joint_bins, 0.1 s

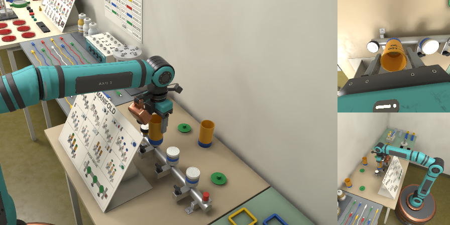R joints 49 -1 99 0 82 166, 443 -442 160, 0 0 -100, -58 -82 0, 68. Base. Camera -437 -614 901, 79 12 -61, 19 -98 5

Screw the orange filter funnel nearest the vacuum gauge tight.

128 128 128 128 128 121 158 128 128 128
